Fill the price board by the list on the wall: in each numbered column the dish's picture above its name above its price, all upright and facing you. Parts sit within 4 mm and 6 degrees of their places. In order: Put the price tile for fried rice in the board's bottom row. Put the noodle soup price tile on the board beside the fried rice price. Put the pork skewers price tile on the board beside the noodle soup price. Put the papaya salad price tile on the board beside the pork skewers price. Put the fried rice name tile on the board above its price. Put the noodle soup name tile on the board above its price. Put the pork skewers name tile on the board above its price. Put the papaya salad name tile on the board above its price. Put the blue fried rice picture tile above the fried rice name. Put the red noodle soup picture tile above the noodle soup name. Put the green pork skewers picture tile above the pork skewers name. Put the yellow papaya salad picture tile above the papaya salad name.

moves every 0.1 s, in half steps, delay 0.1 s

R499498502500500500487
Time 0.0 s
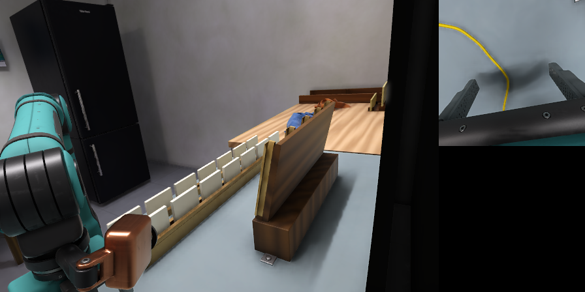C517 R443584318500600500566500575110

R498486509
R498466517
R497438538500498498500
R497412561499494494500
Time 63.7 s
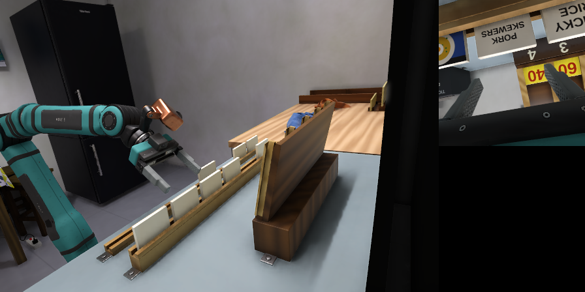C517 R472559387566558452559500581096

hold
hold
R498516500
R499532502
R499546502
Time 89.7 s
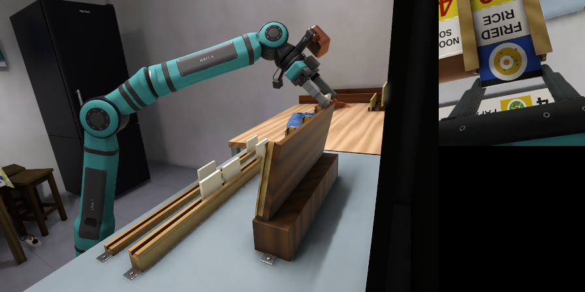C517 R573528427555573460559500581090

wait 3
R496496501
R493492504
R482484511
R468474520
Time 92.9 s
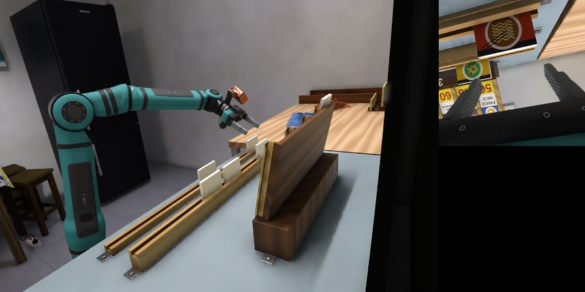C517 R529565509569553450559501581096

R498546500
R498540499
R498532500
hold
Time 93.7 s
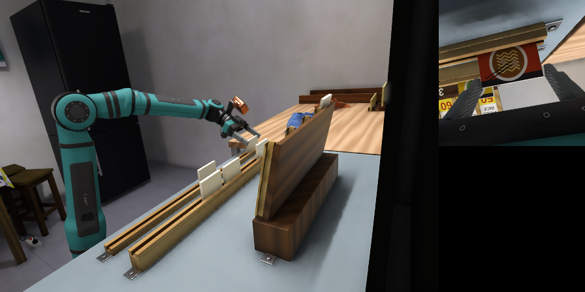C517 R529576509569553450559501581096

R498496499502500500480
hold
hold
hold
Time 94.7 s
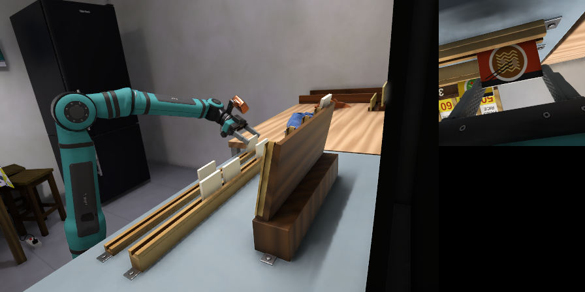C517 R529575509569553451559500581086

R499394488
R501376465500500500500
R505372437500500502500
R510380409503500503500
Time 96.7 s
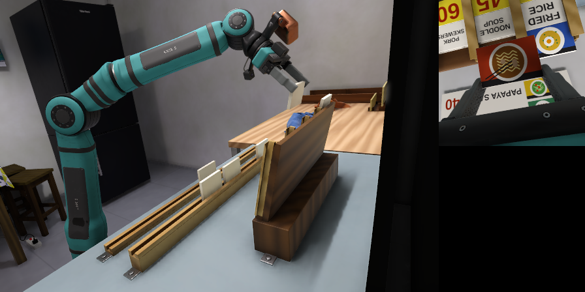C517 R552516415558570458558500581086

R538504455
R521504478
hold
hold
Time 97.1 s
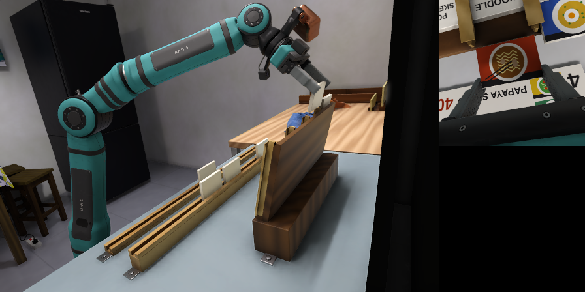C517 R560517405558570459558500581086

hold
hold
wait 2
R494504501
R492510502
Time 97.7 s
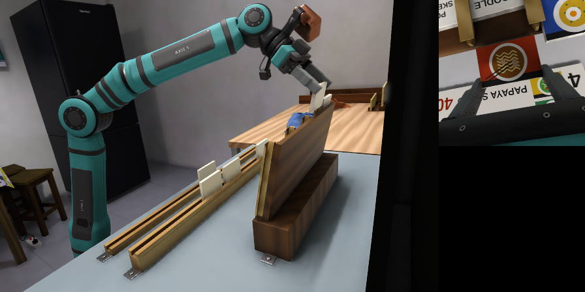C517 R560517405558570458558500581086

R491520504
R491528504
R489536505
R489538505
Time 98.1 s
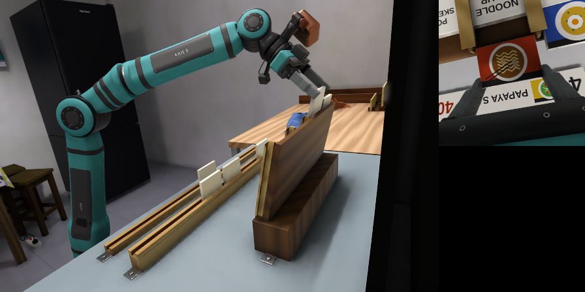C517 R559521405558570458558500581086

R491534504
R491526504
R492514502
hold
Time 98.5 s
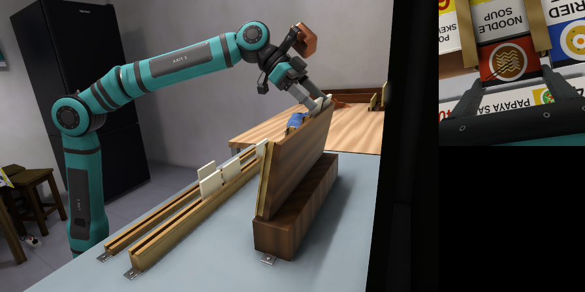C517 R558527406558570458558500581086

hold
hold
R498496500500500500510
hold
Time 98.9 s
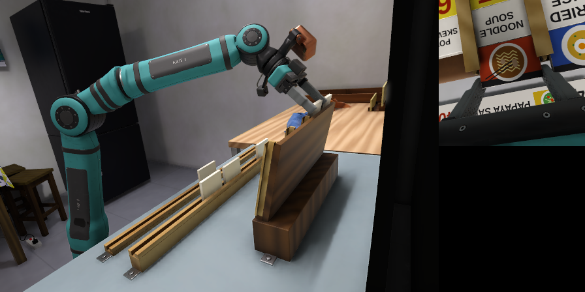C517 R558528406558570458558500581090

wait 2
R496496501
R494494501
R489490507
R479480514
R459470527
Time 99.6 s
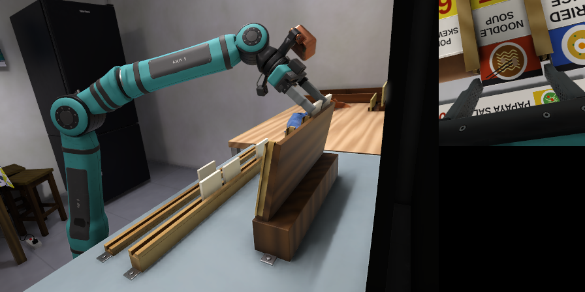C517 R558528407558570458558500581096

R434460543500500498500
R409470556497500497500
R389492559496500493500
R380522555494500491500
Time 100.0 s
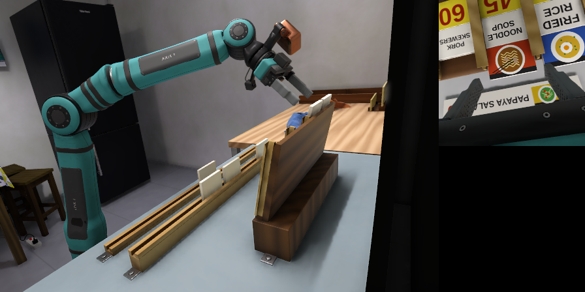C517 R548523413558569458559500581096

R378548549493500489500
R383566542493500489500
R389580536493500489500
R394588530494500491500
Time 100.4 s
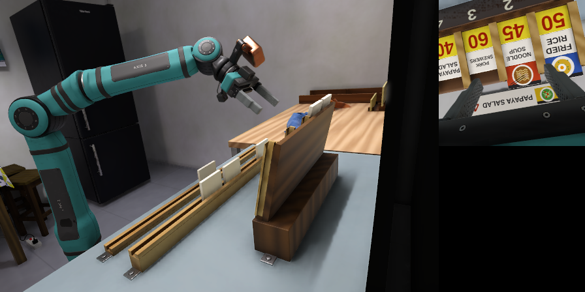C517 R528529422563563454559500581096

R402594528494500491500
R413594524494500493500
R429588522497500495500
R449574517
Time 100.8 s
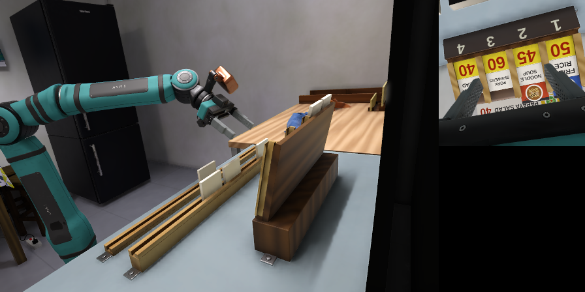C517 R510546428566557452559500581096

R466558513
R479538507
hold
R497504503
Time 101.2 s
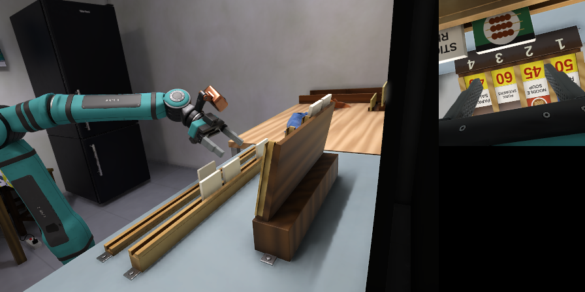C517 R503558430567556451559500581096

hold
hold
hold
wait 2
R499500502
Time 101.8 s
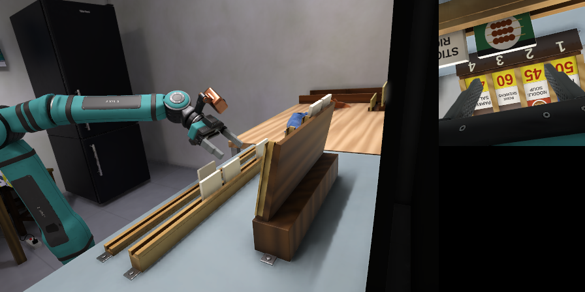C517 R503558430567556451559500581096

hold
hold
R498498500
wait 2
R498514500
R500532500
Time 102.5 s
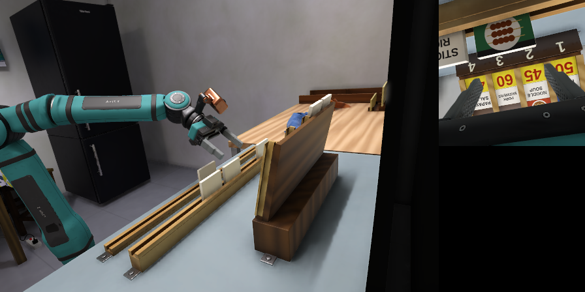C517 R503559430567556451559500581096

R500546500
R500546500
R498540500
R496530501
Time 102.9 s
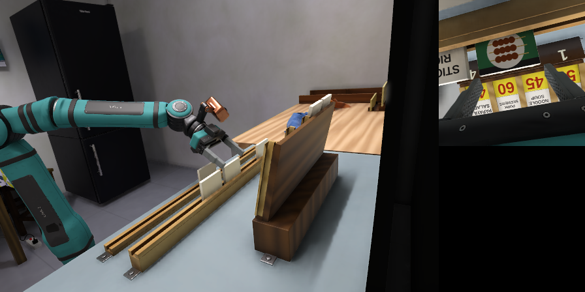C517 R503567430567556451559500581096

R496516501
hold
R498500500
hold
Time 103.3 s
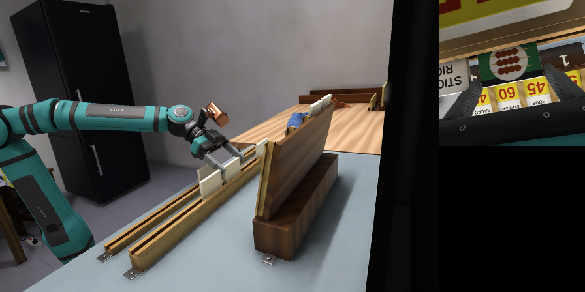C517 R503570430567556451559500581096

hold
R498498500500498500481
R498496500
hold
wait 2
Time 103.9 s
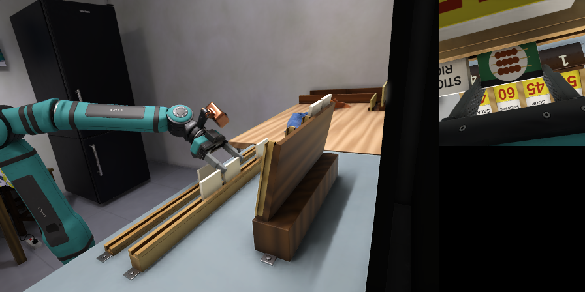C517 R503570430567556452558500581086

R498494500
R498484500
R498470500
R498444500
R500412498
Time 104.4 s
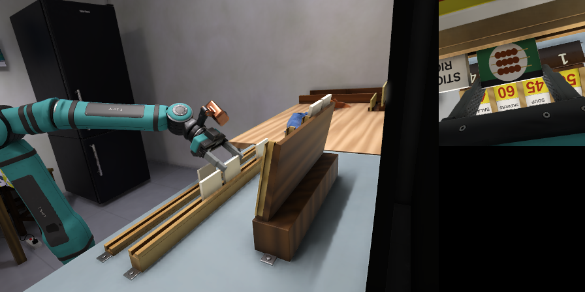C517 R503568430567556452558500581086

R506384490500500502500
R517368475503502503500
R531366459506502507500
R545374441506500509500
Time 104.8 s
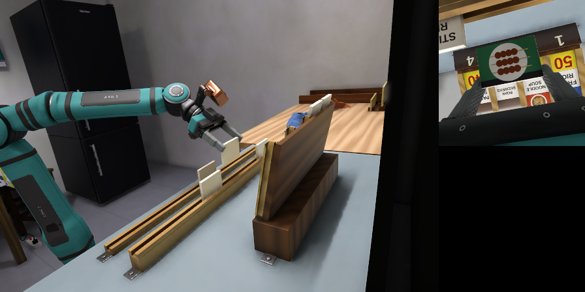C517 R504550428566558452558500581086

R556386426507500511500
R566400416507500511500
R574412409507500511500
R581424404506500509500
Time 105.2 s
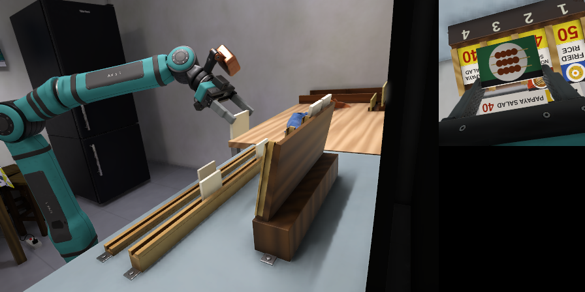C517 R514529416562564455558500581086

R588438400506500509500
R595450400506500509500
R594466406504500507500
R586482417
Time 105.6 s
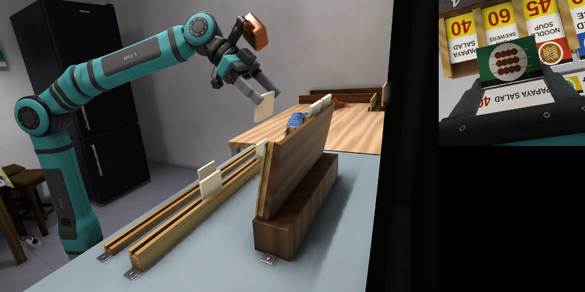C517 R529518399558570459558500582086

R570496435500502502500
R552502454
R532504471
hold
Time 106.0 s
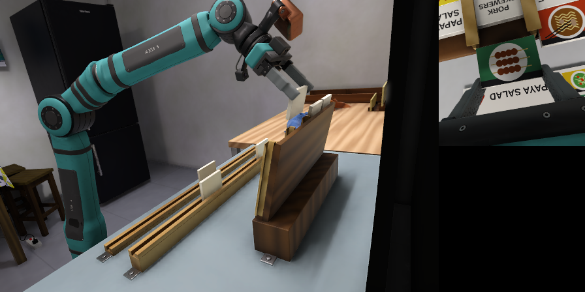C517 R543516386556573460558500581086

R501498498
hold
hold
hold
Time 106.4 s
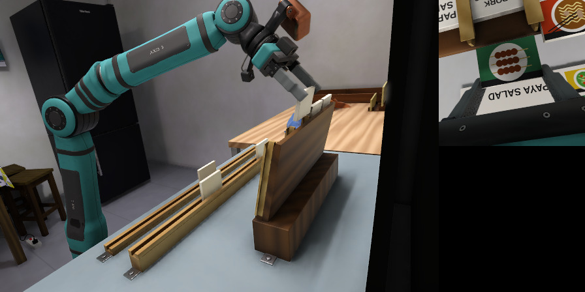C517 R545517385556572459559500581086

R496504499
R494512500
R492522502
R491530504
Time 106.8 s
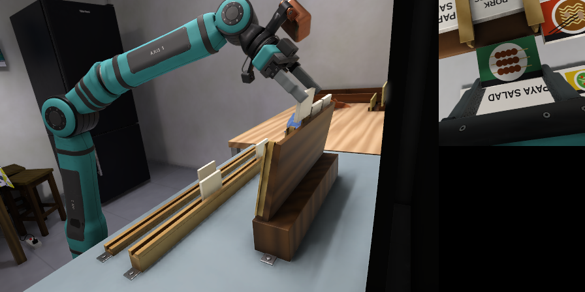C517 R546518385556572459559500581086

R489536505
R489538505
R491536504
R493526504
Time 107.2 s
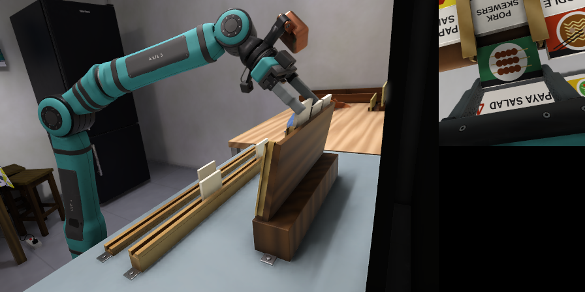C517 R544524385556572459559500581086

R494516501
hold
hold
hold
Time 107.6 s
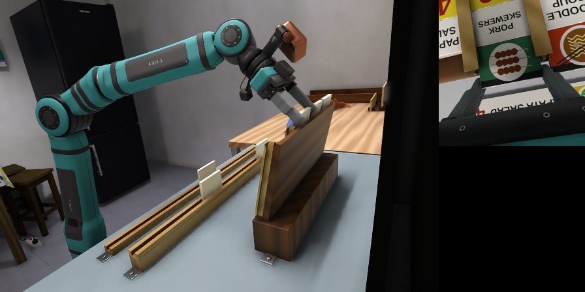C517 R544529386556572460558500581086

hold
hold
hold
R496496499
hold
hold
R496496499500498500510
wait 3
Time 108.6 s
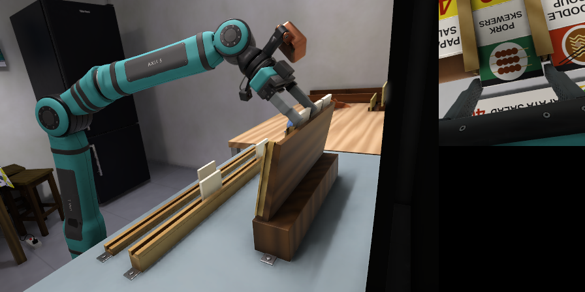C517 R543528386556572460558500582096

R496496501
R495494503
R487488507
R475478516
R456468538500500498500
R436462567
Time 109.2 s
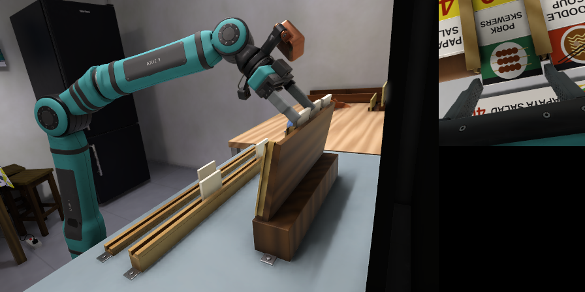C517 R542527387556572460558500581096

R431472602497500497500
R443496628496500493500
R463522643494500491500
R482540651493500489500
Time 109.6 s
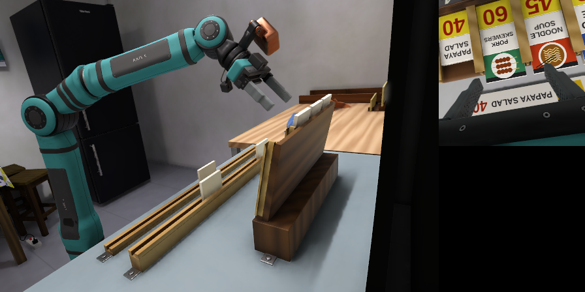C517 R532523402558570458558500581096

R494548652493500487500
R500554650493500487500
R506558647493500487500
R510562646491500488500
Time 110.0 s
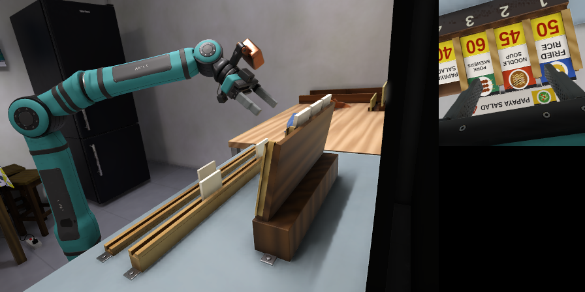C517 R530531429562564455559500581096

R511566644493498487500
R512572641493498487500
R510576630494498491500
R507576612496500493500
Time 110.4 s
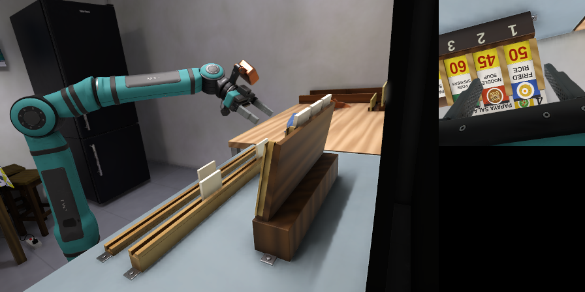C517 R532543454567556452558500581096

R502568584
R495558555
R493540531
hold
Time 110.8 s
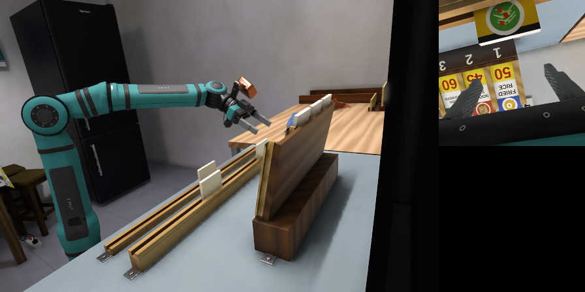C517 R534556471569553450558500581096

hold
hold
R498514500
R498532500
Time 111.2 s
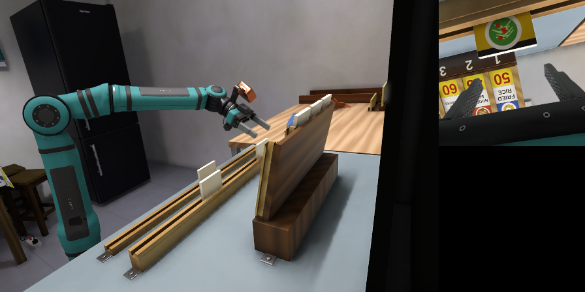C517 R533558473569553451558500581096

R498546500
R498546500
R498540500
R498532500
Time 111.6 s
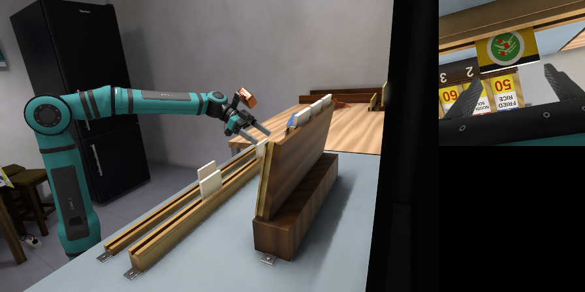C517 R534565473569553451558500581096

hold
R496506499
hold
hold
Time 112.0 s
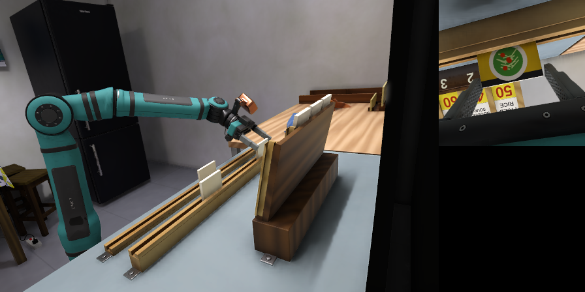C517 R534570473569553451558500581096

R498496500
hold
hold
hold
R498496500
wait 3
R498498500500500500480
hold
hold
R496496499
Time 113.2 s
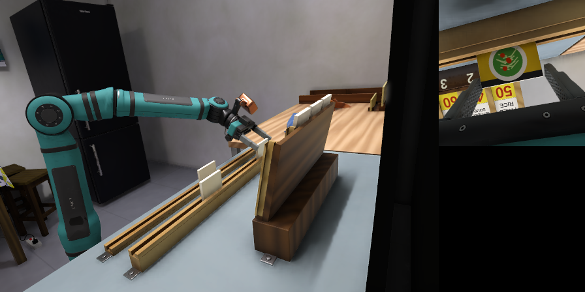C517 R534570473569553451558500581096

hold
hold
hold
hold
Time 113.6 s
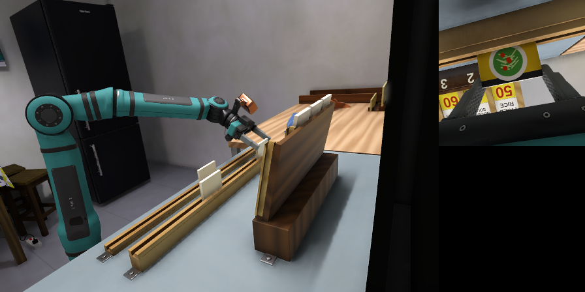C517 R534570473569553451558500581086

R498496500
R498494500
R498490500
R498476500
R496458499
R495424495
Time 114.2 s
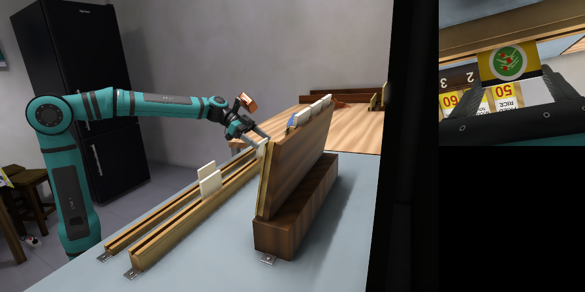C517 R534568473569553451558500581086

R492398483500500500500
R487380458500500502500
R480380429
R475392399503500503500
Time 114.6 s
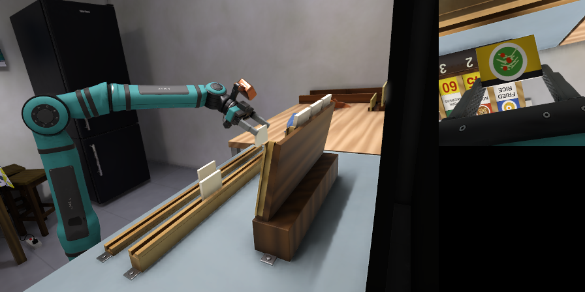C517 R533553471568554451558500581086

R473408383503500505500
R472422371506500507500
R473432367504500507500
R473438360504500507500
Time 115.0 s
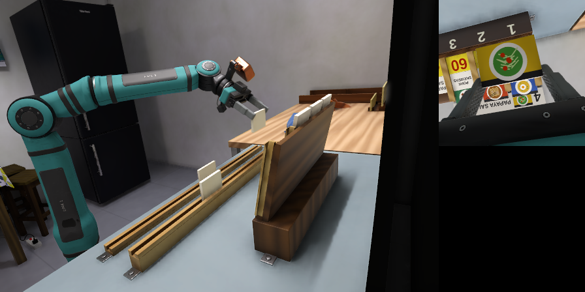C517 R529536451567557453558500581086

R475444360504500507500
R477450357506502507500
R479452357504502507500
R480456354504502507500
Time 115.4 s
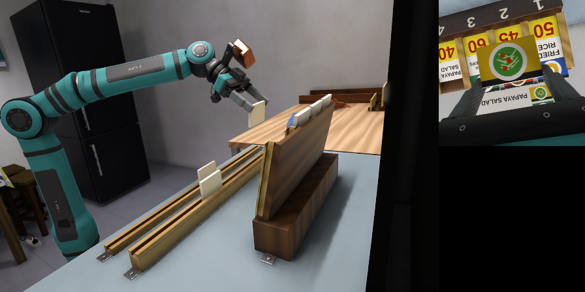C517 R525527427564562455558500582086

R486458353504500507500
R490464350504500507500
R496468351504500507500
R504472351503502505500
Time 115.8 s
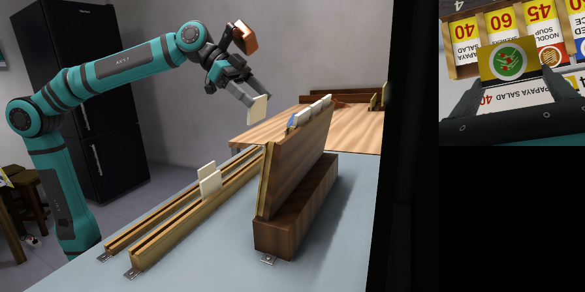C517 R522519401561567457558500582086

R514476356503502503500
R525484370
R533492393500500502500
R535502425
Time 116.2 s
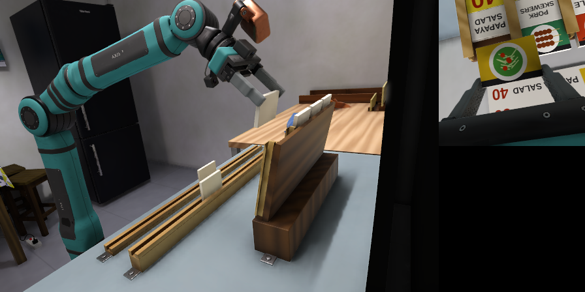C517 R525516375559570459558500582086

R532506453
R519506479
hold
hold
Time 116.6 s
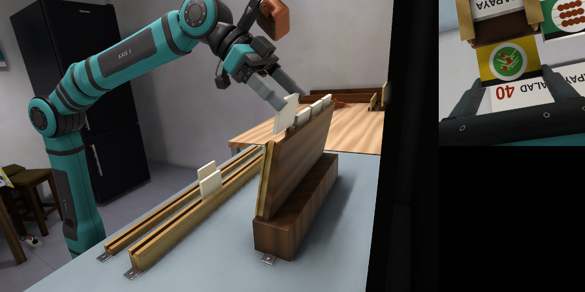C517 R531517364558570459558500582086

R498498500
hold
hold
hold
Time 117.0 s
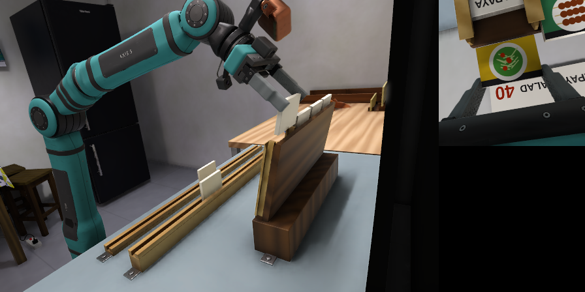C517 R531517364558570459558500582086

R494502501
R493510504498502499500
R491520504
R491528504
R489536505
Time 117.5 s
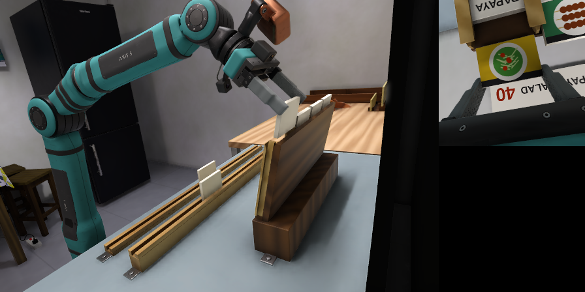C517 R530519364558569457558501581086

R489538507
R491538504
R493528506
hold
